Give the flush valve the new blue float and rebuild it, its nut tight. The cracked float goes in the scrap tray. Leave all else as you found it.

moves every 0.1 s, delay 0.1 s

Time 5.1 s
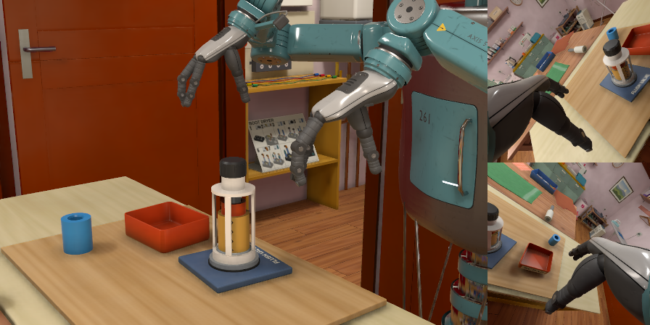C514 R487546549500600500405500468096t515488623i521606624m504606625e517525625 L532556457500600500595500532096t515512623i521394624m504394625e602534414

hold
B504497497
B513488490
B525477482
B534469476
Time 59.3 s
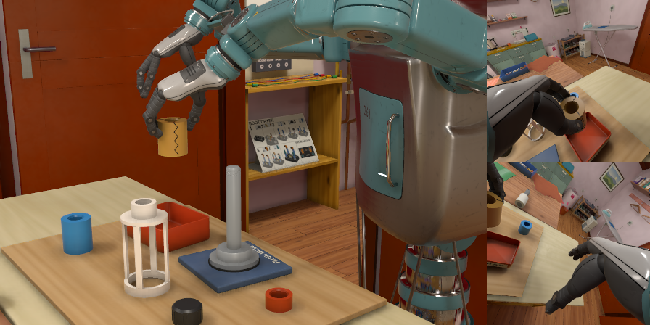C514 R464546575500600500402500478096t515488623i521606624m504606625e501525648 L468558523477587543588500548044t515482624i521423626m504423625e536504454

L493553509500486501500e478530522
L497552505500487501500t502476495i499515497e482532520
L499547502500490500500e487529516
L501541501500495500500e492525511
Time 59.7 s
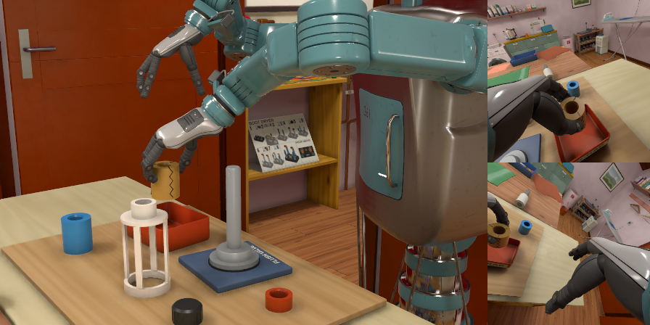C514 R463546575500600500402500478096t515488623i521606624m504606625e501525648 L465577526469587539578500562044t515482624i521423625m504423625e529514461

L500533500t502475494i499516497
L500524500
L500516500
L501510500t502473493i499517496m501509497
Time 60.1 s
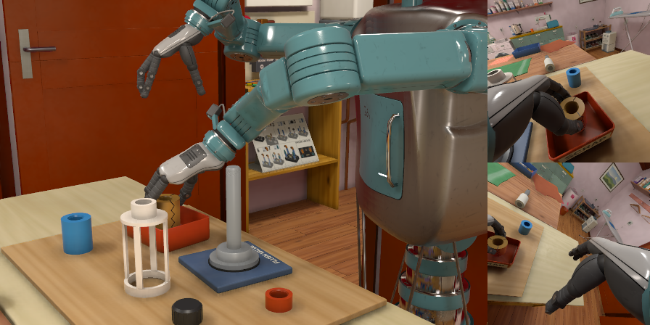C514 R464546575500600500402500478096t515488623i521606624m504606625e501525648 L465592526467587538575500566044t515482624i521423625m504423625e527524464

L500506500
Lm501509498
Lt502472492i500518496
Lt502471492i500519496m500510498
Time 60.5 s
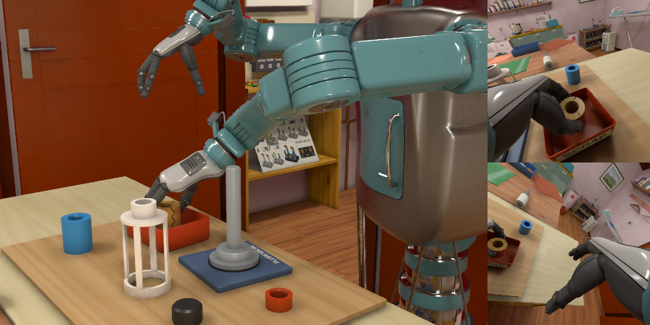C514 R464546575500600500402500478096t515488623i521606624m504606625e501525648 L465594526467587538575500566044t515482624i521423625m504423625e527525464

hold
Lt501478495i499515497m500508498
L501501499500499500500t500492499i499505500m500503500
L501501499500498500500t500501500i500499500m500499500
L500501500500497500500t500501500i500499500m500498500
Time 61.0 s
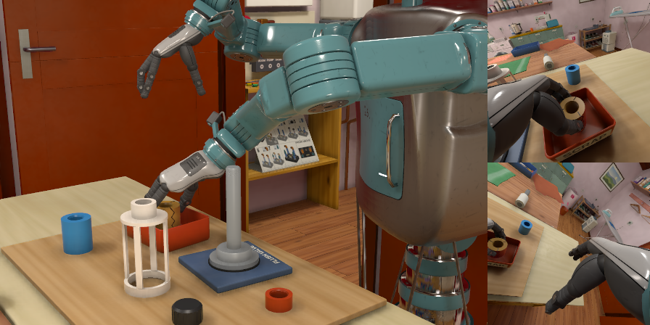C514 R464546575500600500402500478096t515488623i521606624m504606625e501525648 L465594526467587538575500566044t515483624i522423625m504423625e527525464

Lt500501500i500498500m500498500
L500500500500498500500t500502500i500498500m500498500
L500498500500498500500t500507500i500495500m500495500
L500490500t500509500i500492500m500492500e499491502
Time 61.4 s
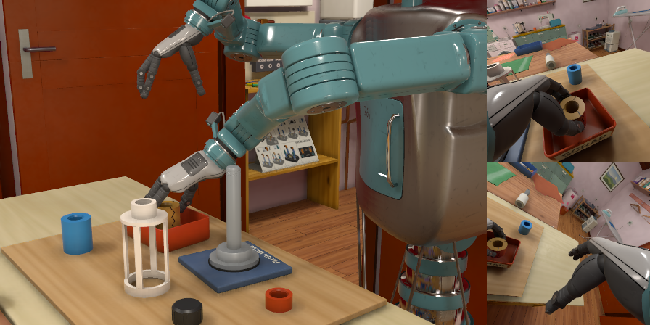C514 R463546575500600500402500478096t515488623i521606624m504606625e501525648 L465594526466587536573500569049t515485624i522420625m504421625e526526465

L500481500500499500500t500506500i500495500m500495500
L497473499
L491472497500498500500
L476478491500496499500e499487504
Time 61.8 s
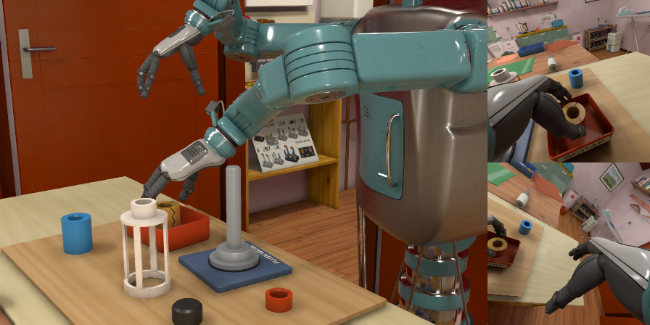C514 R464546575500600500402500478096t515488623i521606624m504606625e501525648 L464588526465586536572500570063t515492624i522414626m504414625e526521464

L460487486500494499500i499500500e496495509
L449495483500493500500e493502516
L447502482500492501500e491509521
L447506482499492501500e490514527
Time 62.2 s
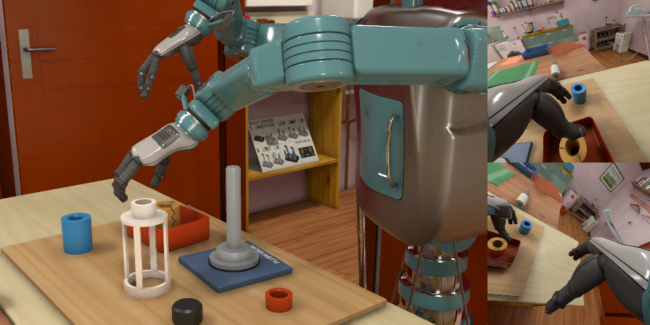C514 R463546575500600500402500478096t515488623i521606624m504606625e501525648 L447581520463587533565499576063t515493624i521414625m504414625e524519470

L450511483499493500500e490519531
L461511486500494501500e491517529
L474509490500496501500
L487505495
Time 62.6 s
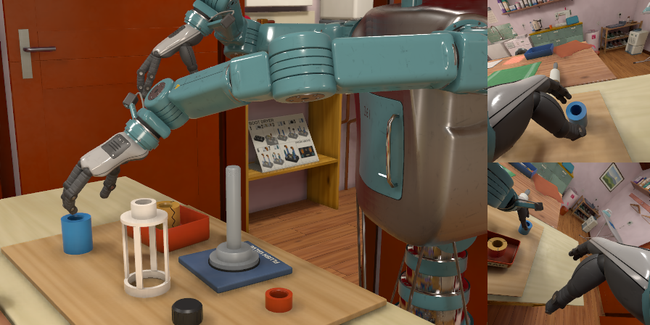C514 R463546575500600500402500478096t515488623i521606624m504606625e501525648 L430585514460587529558499581063t515493624i521414625m504414625e521525479

hold
hold
hold
L500506500500499500500
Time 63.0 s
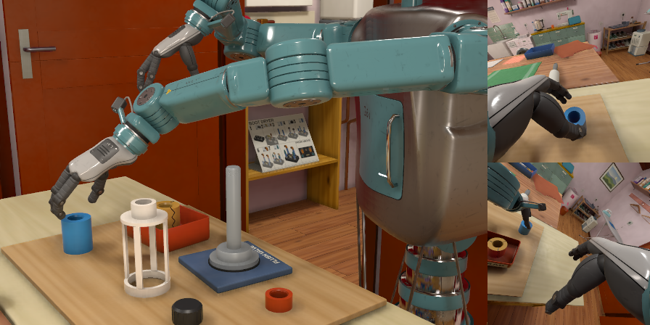C514 R463546575500600500402500478096t515488623i521606624m504606625e501525648 L426586513459587528557500582063t515493624i521414625m504414625e521527483

L500512500
L499516500
L499516499
L500515500
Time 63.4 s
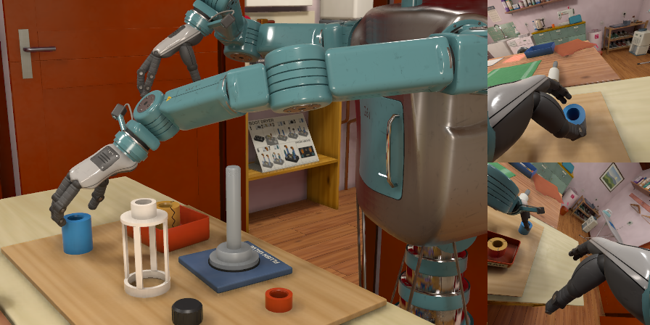C514 R463546575500600500402500478096t515488623i521606624m504606625e501525648 L426591513459587528556500583063t515493624i521414625m504414625e521531484

L500512501t500497500i500502500m500503500
L501508500t500491500i500508500m500508500
L500504499t500488500i500511500m500512500
Lt500499500i500504500m500503500
